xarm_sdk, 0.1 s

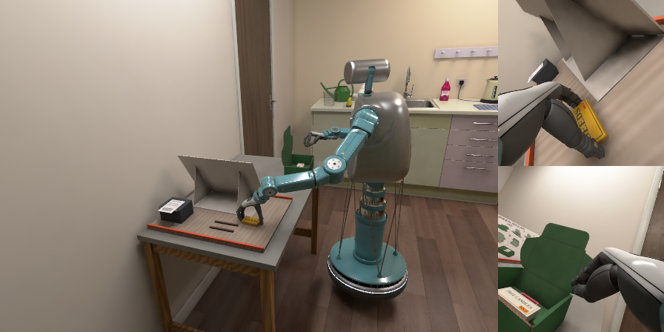R 441 -241 138, 47 61 -64, 72 16 68, 0, tips 13 40 123, 22 48 125, 4 50 125. L 518 587 27, 0 0 -100, -100 9 0, 83, tips 15 6 124, 21 -92 125, 4 -92 126. Base. Camera 26 1695 771, 37 -85 -37, -92 -38 -6
right.set_servo_cartesian([440.7, -240.7, 137.5, 133.5, -21.2, 123.7])
right.set_gripper_position(0)
right.move_thumb(13.3, 39.9, 123.4)
right.move_index(22.0, 48.2, 124.9)
right.move_middle(4.3, 49.6, 124.6)
left.set_servo_cartesian([517.9, 587.1, 27.5, -180.0, -0.1, -95.3])
left.set_gripper_position(738)
left.move_thumb(15.5, 6.4, 124.2)
left.move_index(21.3, -91.7, 125.0)
left.move_middle(4.1, -92.2, 125.6)
base.move(0.0, 0.0, 0.0)

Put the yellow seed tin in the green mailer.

right.set_servo_cartesian([441.0, -240.9, 137.8, 133.5, -21.1, 123.7])
right.set_gripper_position(3)
right.move_thumb(13.7, 42.4, 122.6)
right.move_index(22.1, 50.8, 125.3)
right.move_middle(4.3, 49.0, 124.3)
left.set_gripper_position(571)
left.move_thumb(15.4, -24.7, 125.3)
left.move_index(20.3, -72.3, 125.1)
left.move_middle(4.1, -82.2, 124.7)
base.move(0.0, -0.1, 0.0)
